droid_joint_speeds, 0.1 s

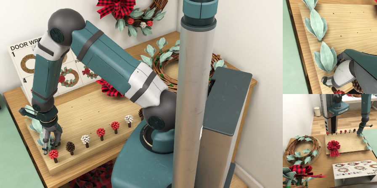R joints -2 47 111 23 92, 517 46 19, 0 60 -80, -1 -80 -60, 8, tips 15 32 125, 17 67 107, 6 43 74. Torso joints 717. Base. Camera -165 583 940, 34 -69 -64, -91 -42 -3

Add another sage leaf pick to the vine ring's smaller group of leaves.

[0.00, 0.00, 0.00, 0.00, 0.00, 0.89, 0.000, -0.063, 0.005, 0.000, 0.000, 0.000, 0.000, 0.000, 0.000, 0.000, 0.000, 0.000, 0.00]
